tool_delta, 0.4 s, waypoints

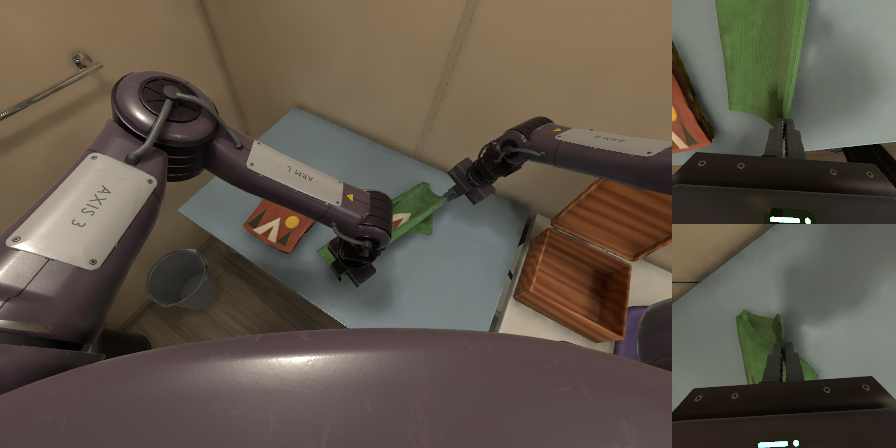R 335 639 468, -17 96 22, 58 27 -77, 4. L 23 639 239, -10 99 12, 60 15 -79, 3. Base. Camera 1517, 0 86 50, 100 0 0

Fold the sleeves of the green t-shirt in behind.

R499525512501500500496 L500526515505500500497 B500500500
